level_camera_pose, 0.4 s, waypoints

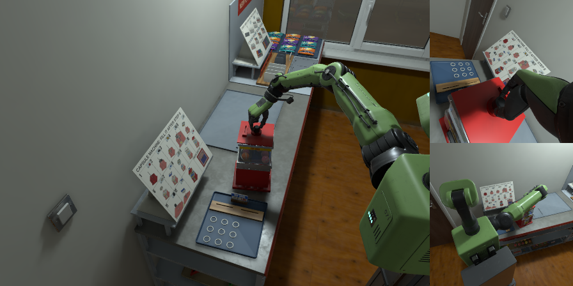R 172 872 1061, 0 100 0, -94 0 -34, 13, tips 14 29 125, 15 69 126, 7 44 70, -10 41 62. Base. Camera 1210, -1 67 74, 100 2 0
R543718515500600500406500466013t500500500i500500500m500500500r500500500 B500500500

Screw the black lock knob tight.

R543718515500600500406500466019t495495500i504503500
